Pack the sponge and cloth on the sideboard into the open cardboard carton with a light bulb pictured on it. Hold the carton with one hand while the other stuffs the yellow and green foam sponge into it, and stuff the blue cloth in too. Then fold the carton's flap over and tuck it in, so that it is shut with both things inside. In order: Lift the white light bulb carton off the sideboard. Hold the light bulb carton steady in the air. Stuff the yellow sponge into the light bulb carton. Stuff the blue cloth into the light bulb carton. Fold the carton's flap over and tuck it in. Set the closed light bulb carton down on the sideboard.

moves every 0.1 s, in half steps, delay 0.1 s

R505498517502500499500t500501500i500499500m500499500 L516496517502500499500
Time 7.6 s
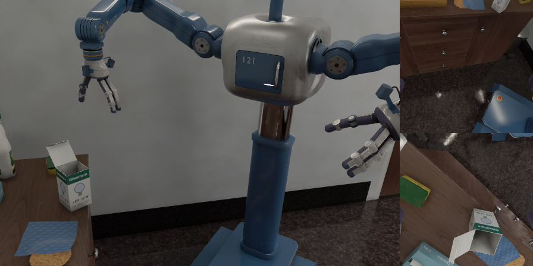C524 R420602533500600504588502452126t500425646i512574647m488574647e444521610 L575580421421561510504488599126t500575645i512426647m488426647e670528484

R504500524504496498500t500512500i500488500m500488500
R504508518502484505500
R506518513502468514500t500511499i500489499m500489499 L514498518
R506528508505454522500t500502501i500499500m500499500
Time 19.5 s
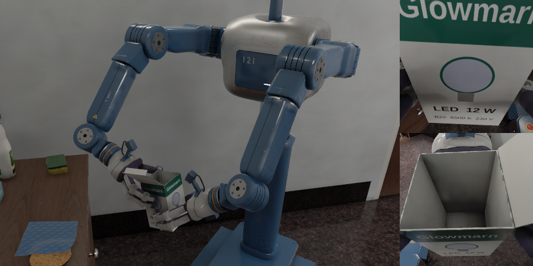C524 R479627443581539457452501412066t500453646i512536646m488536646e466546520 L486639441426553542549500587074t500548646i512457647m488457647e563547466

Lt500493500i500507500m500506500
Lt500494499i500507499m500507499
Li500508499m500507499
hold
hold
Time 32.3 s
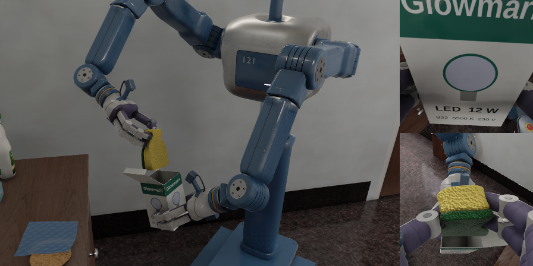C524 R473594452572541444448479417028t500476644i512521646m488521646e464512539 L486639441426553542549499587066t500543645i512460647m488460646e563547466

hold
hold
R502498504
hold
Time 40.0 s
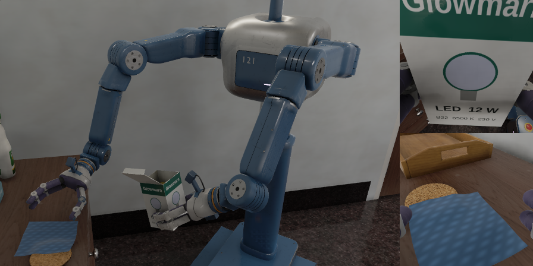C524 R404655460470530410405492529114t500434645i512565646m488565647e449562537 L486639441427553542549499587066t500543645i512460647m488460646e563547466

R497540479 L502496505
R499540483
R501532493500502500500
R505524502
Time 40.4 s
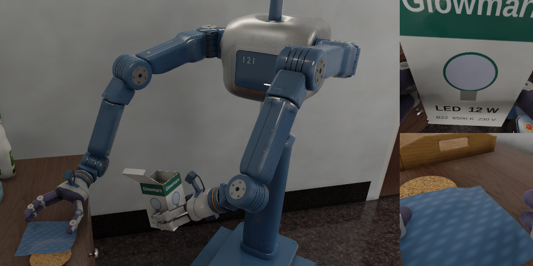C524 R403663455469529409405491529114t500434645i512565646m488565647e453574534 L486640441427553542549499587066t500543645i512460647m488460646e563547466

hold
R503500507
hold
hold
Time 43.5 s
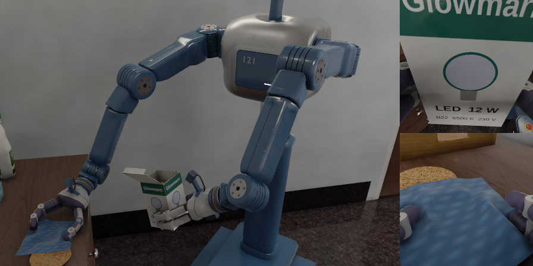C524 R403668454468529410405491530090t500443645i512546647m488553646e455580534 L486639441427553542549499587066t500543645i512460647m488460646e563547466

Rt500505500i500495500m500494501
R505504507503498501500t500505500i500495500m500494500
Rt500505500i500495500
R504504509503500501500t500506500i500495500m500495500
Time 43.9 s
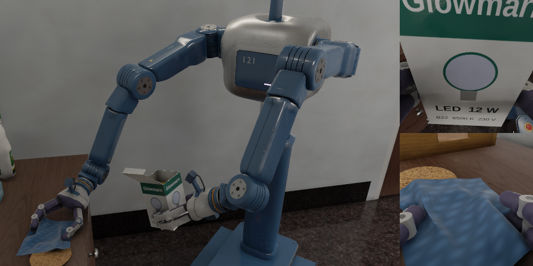C524 R403668454468528409405490530081t500447645i512541647m488549647e455580534 L486639441427553542549499587066t500543645i512460647m488460646e563548466

R503502507t500506500i500495500m500495500
Rt500505500i500495500m500495500
R505504507503500501500t500505500i500495500m500495500
Rt500504500i500495500m500495500
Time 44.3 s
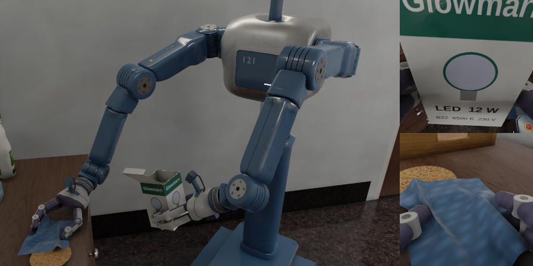C524 R403668454468529410405489530070t500453645i512535647m488546646e455580534 L486639441427553542549499587066t500543645i512460647m488460646e563548466

R506502508501500502500t500505500i500495500m500495500
Rt500505500i500495499m500495500
R503504507503500501500t500505500i500494499m500495500
Rt500505500i500495500m500495500
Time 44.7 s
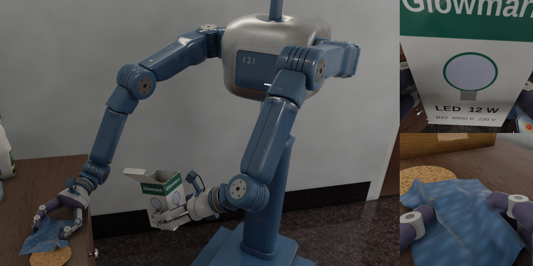C524 R403668454468528410405488530062t500457645i512530647m488543646e455580534 L486639441427553542549499587066t500543645i512460647m488460646e563548466

R505502507503498501500t500505500i500496500m500495500
R505502507503498503500t500505500i500496500m500495500
R505504507t500505500i500495500m500495500
R505504507501500502500t500505500m500495500
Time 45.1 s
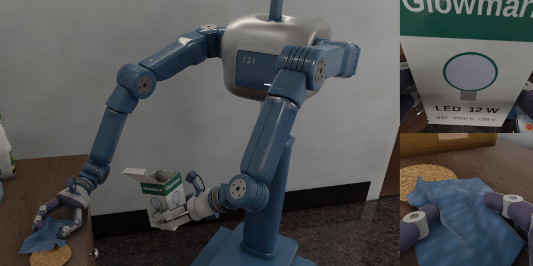C524 R403668454468529410405486530052t500462645i512524646m488539646e455580534 L486639441427553542549499587066t500543645i512460647m488460646e563548466

R505502507502500504500t500505500i500496500m500495500
R505502507503500503500t500505500i500496500m500495500
R503504507503500503500t500505500i500496500m500495500
R503504507503500503500t500505500i500496500m500495500
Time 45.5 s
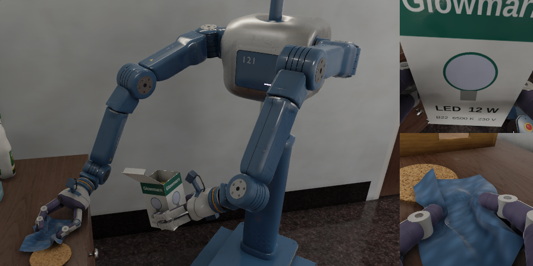C524 R403668454467529410406484530043t500467645i512520646m488535647e455579534 L486639441427553542549499587066t500543645i512460647m488460646e563548466

R503502507503500503500t500505500i500496500m500495500
R502502505502500505500t500505500i500496500m500495500
R502502505502500505500t500505500i500496500m500495500
Rt500504500i500496500m500495500
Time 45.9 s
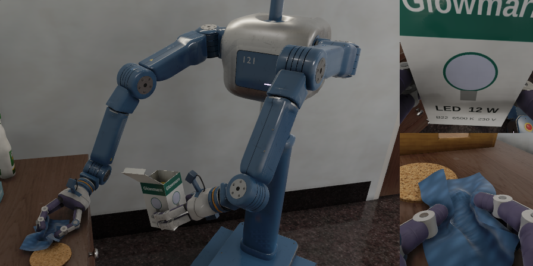C524 R403668454466528410406481530033t500473645i512515646m488531647e455579533 L486639441427553542549499587066t500543645i512460647m488460646e563548466

R503504507t500504500i500496500m500495500
R503502507t500504500i500495500m500495500
Rt500504500i500495500m500494500
Rt500504500i500495500
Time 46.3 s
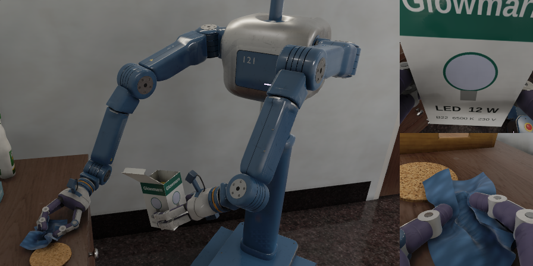C524 R403668454466528410406480530026t500477645i512511646m488528647e455579533 L486639441427553542549499587066t500543645i512460647m488460646e563548466

Rt500504500i500495500m500494499
R505504507t500504500i500495500m500493499
Rt500504500i500495500
Rt500504500i500495500m500498499
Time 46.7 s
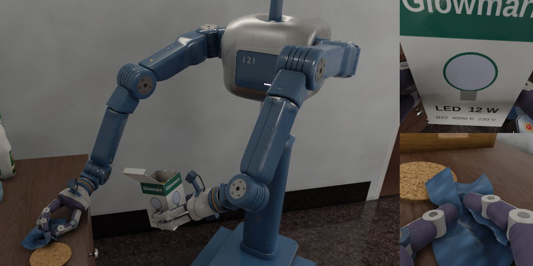C524 R403668454465528411407480530016t500482645i512505647m488527647e455579533 L486639441427553542549499587066t500543645i512460647m488460646e563548466

R507502506t500504500i500496500
Rt500504500
Rt500504500m500499500
R503502507t500504500m500499500
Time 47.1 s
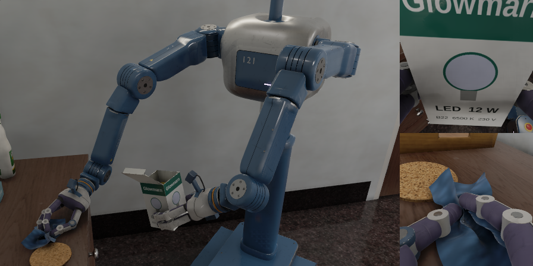C524 R403668454466528411407480530011t500486645i512501647m488528647e455579533 L486639441427553542549499587066t500543645i512460647m488460646e563548466

Rt500504500
Rt500505500
Rt500505500
Rt500506500
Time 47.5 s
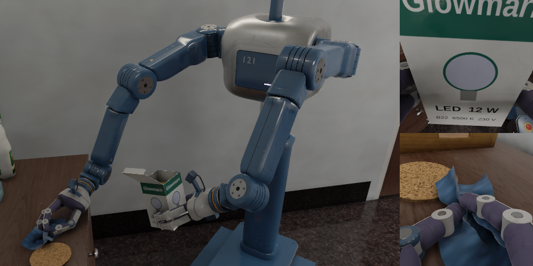C524 R403668454466528411407480529008t500490646i512502648m488528647e455579533 L486639441427553542549499587066t500543645i512460647m488460646e563547466

Rt500507499
Rt500507499
Rt500507497i500493497m500496499
Rt500513493i500487494m500490498
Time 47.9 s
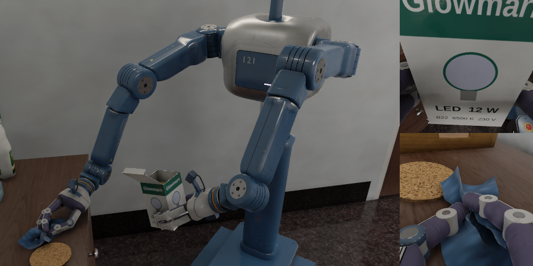C524 R403668454466528411407480529006t500493647i512504648m488528647e455579533 L486639441427553542549499587066t500543645i512460647m488460646e563548466

Rt500518489i500482491m500485496
Rt500518490m500485496
Rt500512493
hold
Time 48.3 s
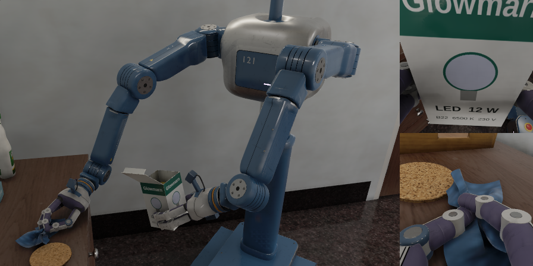C524 R403668454465528411407480530000t500502642i512500646m488520645e455579533 L486639441427553542549499587066t500543645i512460647m488460646e563547466

hold
hold
R504478505
R506458504
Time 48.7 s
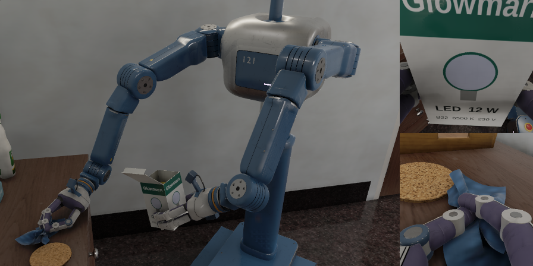C524 R403668454466529411407480529000t500502642i512500646m488518644e455579533 L486639441427553542549499587066t500543645i512460647m488460646e563548466

R508438503502494499500t500510495
R517430503505486498500t500508496i500489494m500498500
R536424502510472493500t500509495i500488493m500497499
R555424500517456490500t500511494i500487493m500495499
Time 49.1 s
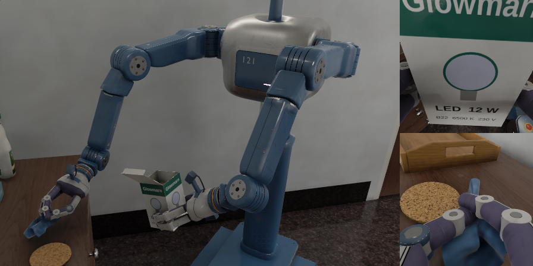C524 R406655454473532409404481522000t500502642i512500647m488516644e451565533 L486639441427553542550499587066t500543645i512460647m488460646e563548466

R564426500520448491500
R565428504522448495500
R566426506523450497500
R568422505523450497500
